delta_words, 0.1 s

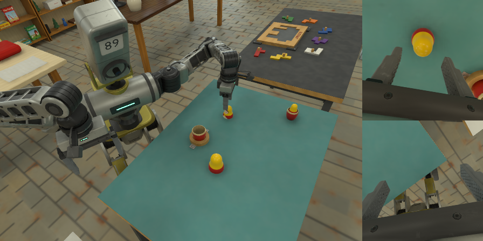R -274 474 367, 0 100 0, -88 0 -47, 110. L 141 649 777, 0 100 0, -37 0 -93, 62. Base. Camera 730, -7 69 72, 99 10 0

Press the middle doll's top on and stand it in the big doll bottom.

R right 0 L right 4 down 27 near 2 B500500500
